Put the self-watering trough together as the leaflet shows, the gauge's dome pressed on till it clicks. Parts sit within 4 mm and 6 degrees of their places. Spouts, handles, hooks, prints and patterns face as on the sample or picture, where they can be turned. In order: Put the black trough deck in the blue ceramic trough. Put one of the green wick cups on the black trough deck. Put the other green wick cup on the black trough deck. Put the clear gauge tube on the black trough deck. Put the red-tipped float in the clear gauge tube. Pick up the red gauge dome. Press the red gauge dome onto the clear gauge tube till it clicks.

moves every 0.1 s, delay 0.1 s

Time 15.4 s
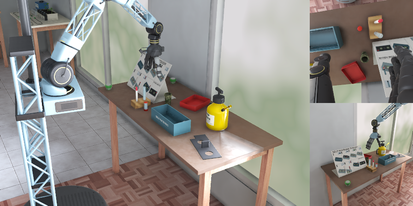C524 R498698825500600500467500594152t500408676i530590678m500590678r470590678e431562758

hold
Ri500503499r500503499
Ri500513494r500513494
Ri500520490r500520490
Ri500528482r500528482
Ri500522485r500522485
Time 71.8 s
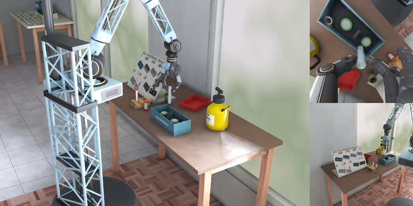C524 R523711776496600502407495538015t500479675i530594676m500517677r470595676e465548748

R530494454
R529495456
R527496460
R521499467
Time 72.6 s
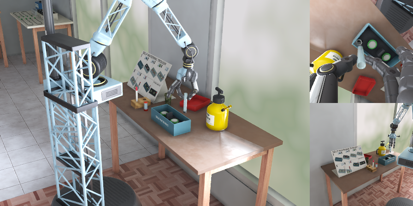C524 R543710745496600502408495538015t500479675i530594676m500517677r470595676e472552734

hold
hold
hold
R499504501500500499500
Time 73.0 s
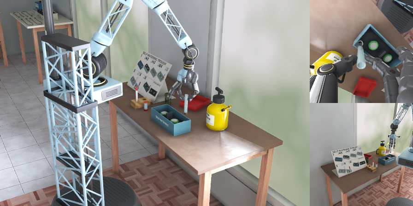C524 R544711744496600502408496538015t500479675i530594676m500517677r470595676e473553734

R499508501
R499511501499500499500
R500513501
R499515501
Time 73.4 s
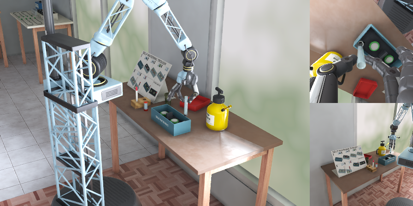C524 R543715745497600501407497538015t500479675i530594676m500517677r470595676e475553734

R499515500e511507502
R500515500e511507503
R500515500e511507501
R500514500e510507500
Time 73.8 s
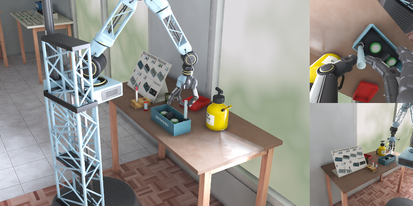C524 R543721745497600501407497538015t500479675i530594676m500517677r470595676e479556735

R500511500e508505500
R499508500e506504500
R500505500e504502500
R500502500e502501500
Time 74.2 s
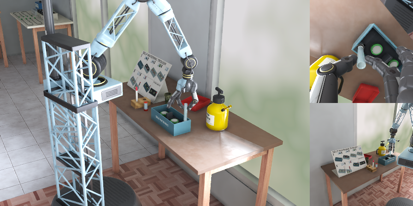C524 R543726745497600501407497538015t500479675i530594676m500517677r470595676e483559735

hold
hold
R500505500
R500511500501500500500
R500515500
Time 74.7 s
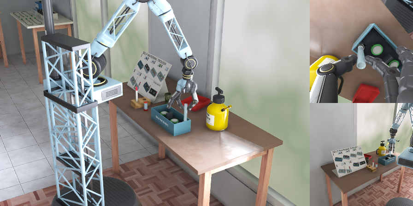C524 R543727745497600501407497538015t500479675i530594676m500517677r470595676e484559735

R500517499
R500517500
R500516501t500512496m500485495
R500512500
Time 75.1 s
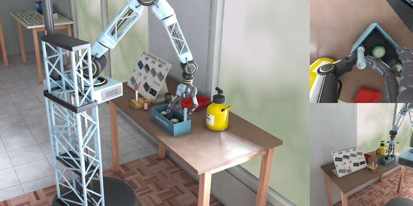C524 R543734745497600502407497538015t500479675i530594676m500517677r470595676e490564734

R500508500
R500504500
Rt500510496m500483494
hold
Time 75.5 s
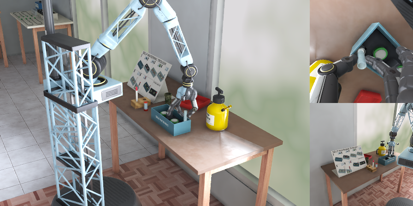C524 R543737745497600502407497538014t500480675i530594676m500518678r470595676e492566734

hold
R500501500t500505498m500491497
R501500500t500500501m500499500
R502500499t500499500m500501500
R502500499
Rt500499500m500501500
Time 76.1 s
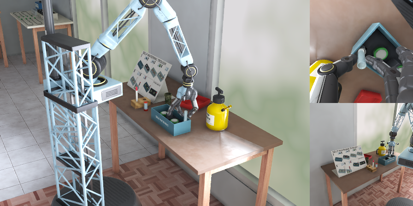C524 R544737745497600502407497538018t500479676i530594676m500520678r470595676e492566734

R500498500t500499500
R500492500t500495500i500502499m500505500r500502499
R500485500t500491500i500515492m500510500r500515492
R500478500t500490500i500517491r500520489
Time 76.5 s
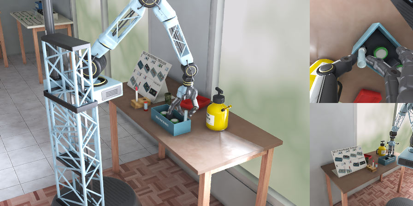C524 R544735745497600502407497538023t500476676i530595676m500522678r470595676e491565734

R499475501t500493500i500517490r500520488
R494477507i500515489r500516489
R488483514i500513490r500511491
R479489525i500510492r500507494e483488516
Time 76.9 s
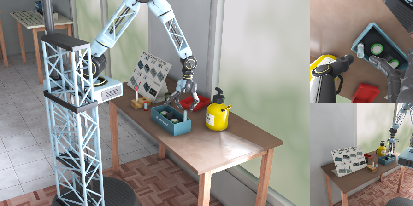C524 R542726746498600502407497538038t500468676i530616664m500530678r470619662e484559734

R472493533e483488521
R466495539i500503498r500502498e483488523
R464497542e484489524
R464498543r500501499e484491524
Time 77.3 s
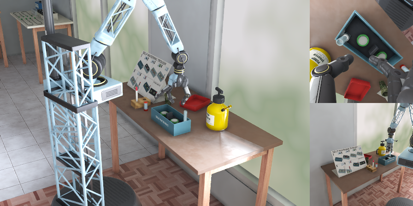C524 R530723761498600501407497538039t500468676i530625657m500530678r470624658e477554742

R464498543e484492523
R463497543e484492522
R463497543e484493522
R463497543e484494522
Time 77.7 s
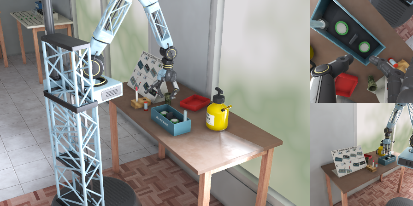C524 R515722779498600501407498538039t500468676i530624657m500530678r470624657e469550753

R463498543e485496522
R464498542501500501500e485496521
R464497542
R463497542
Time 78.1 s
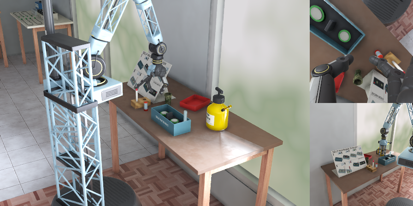C524 R499721798498600502408497538039t500468676i530624657m500530678r470624657e462548763

R463497543500500501500
R464498543
R464498543
R466498541
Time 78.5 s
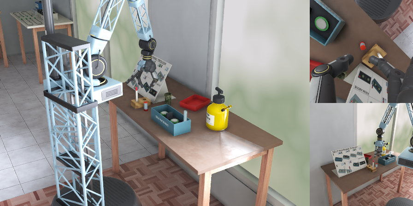C524 R483720816497600501408497538039t500468676i530624657m500530678r470624657e455547772

R469499537
R474502530
R480505523
R488507515
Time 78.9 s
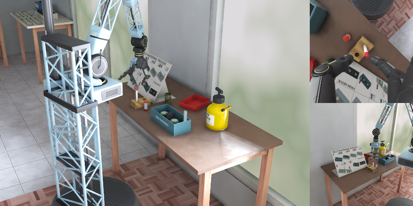C524 R471720831497600501408497538039t500468676i530624657m500530678r470624657e449547781

R494508508
hold
hold
R500500499
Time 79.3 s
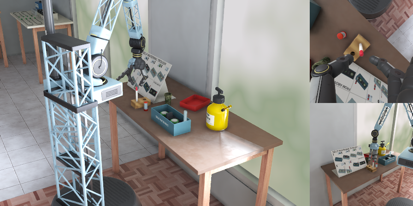C524 R468722834497600502408496538039t500468676i530624657m500530678r470624657e450549785

hold
R500501500t500502500m500497500
R499505501500500501500t500505500m500494500
R499510501
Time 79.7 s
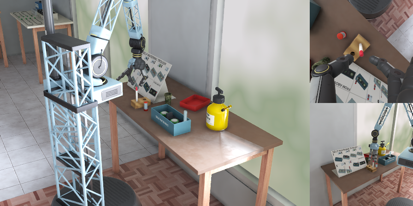C524 R468723834497600502408496538037t500469676i530624657m500529678r470624657e450549785

R500515501t500505500m500494500
R500517500t500505500m500494500
R500514500t500505500m500494500
R500510500t500505500m500494500
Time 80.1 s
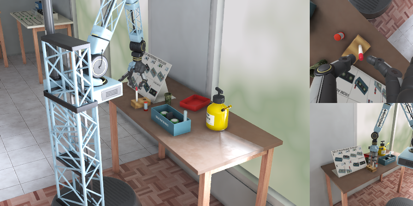C524 R468729834496600502408495538024t500475676i530624657m500522678r470624657e454553790

Rt500505500m500494500
Rt500505500m500494500
Rt500505500m500494499
Rt500505500m500494499
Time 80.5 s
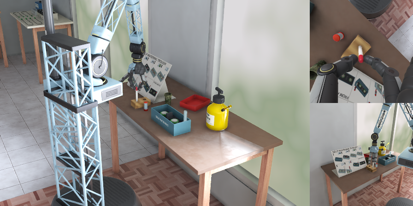C524 R468731834496600502408495538012t500480676i530624657m500515679r470624657e456554792

Rt500501500m500498499
Rt500504498i500499501m500492497r500498502
Rt500508497i500495504m500486494r500493506
Rt500511495i500491507m500482492
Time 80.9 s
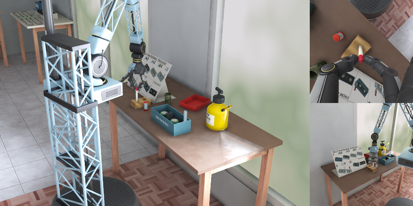C524 R468731834496600502408495538009t500481676i530624658m500514678r470624658e455554792

Ri500492507r500492506
Rt500511496i500492506m500483493r500492506
Ri500492506r500492506
Ri500492505r500492505
